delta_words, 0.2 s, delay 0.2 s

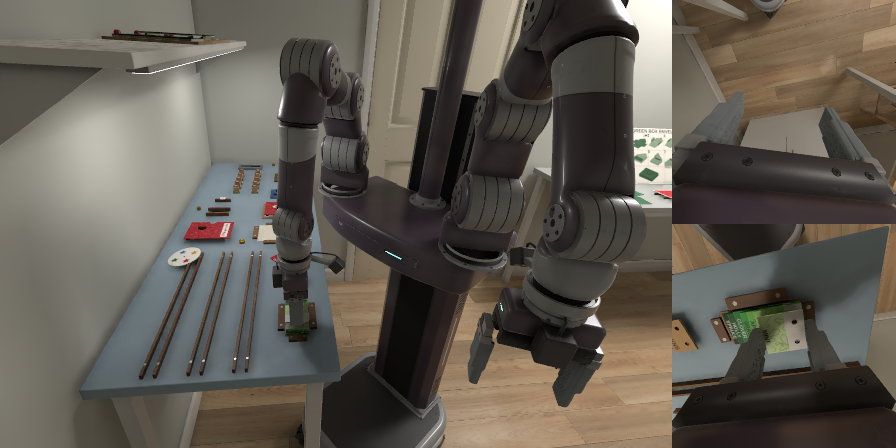R -58 533 569, 2 100 2, 13 2 -99, 50. L 253 367 282, 0 100 0, 96 0 -26, 94. Base. Camera 586, 3 48 88, 100 -6 0

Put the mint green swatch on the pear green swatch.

R down 9 close 6 L right 0 B500500500
